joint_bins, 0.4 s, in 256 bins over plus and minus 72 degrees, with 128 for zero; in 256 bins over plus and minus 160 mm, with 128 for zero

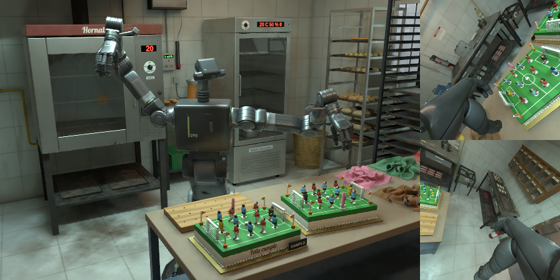R joints 1 142 38 71 -50 91 -165, 374 -333 591, 0 0 -100, 100 0 0, 96, tips 15 -12 123, 21 106 124, 4 106 125, -13 107 122, -28 104 102. L joints 135 106 -94 102 68 -94 4, 293 641 273, -6 18 -98, -94 -34 0, 60, tips 15 -9 125, 24 -84 125, 7 -84 125, -10 -40 66, -21 -39 60. Torso joints 291. Base. Camera 1995 283 756, -96 -12 -26, -12 99 -1

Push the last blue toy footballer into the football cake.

done
